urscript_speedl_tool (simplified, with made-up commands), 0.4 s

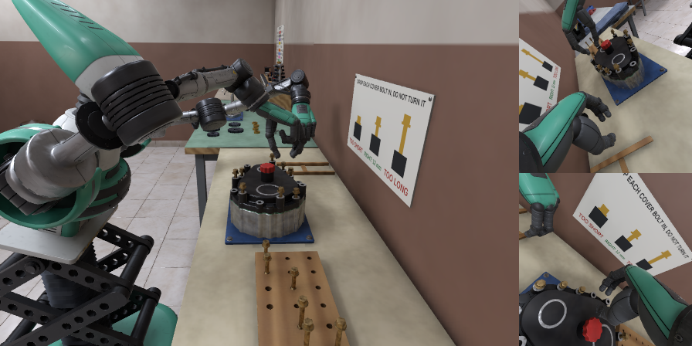R 68 255 759, 9 99 -9, 100 -8 4, 24, tips 15 28 125, 24 66 125, 6 66 125, -10 41 66, -21 39 60. L 124 311 993, -1 100 2, -3 -2 100, 30, tips 15 -24 124, 24 -69 125, 6 -69 125, -10 -40 66, -21 -39 60. Base. Camera 429, 0 38 92, 100 -1 0

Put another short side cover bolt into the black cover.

right: speedl(in_tool([-0.234, -0.012, 0.055, 0.02, 0.05, 0.00]), a=5)
right: rq_move(193)
right: set_thumb([0.000, 0.000, 0.000])
right: set_index([0.000, 0.000, 0.000])
right: set_middle([0.000, 0.000, 0.000])
right: set_ring([0.000, 0.000, 0.000])
right: set_little([0.000, 0.000, 0.000])
left: speedl(in_tool([0.000, 0.000, 0.000, 0.00, 0.00, 0.00]), a=5)
left: rq_move(176)
left: set_thumb([0.000, 0.000, 0.000])
left: set_index([0.000, 0.000, 0.000])
left: set_middle([0.000, 0.000, 0.000])
left: set_ring([0.000, 0.000, 0.000])
left: set_little([0.000, 0.000, 0.000])
set_base([0.000, 0.000, 0.000])
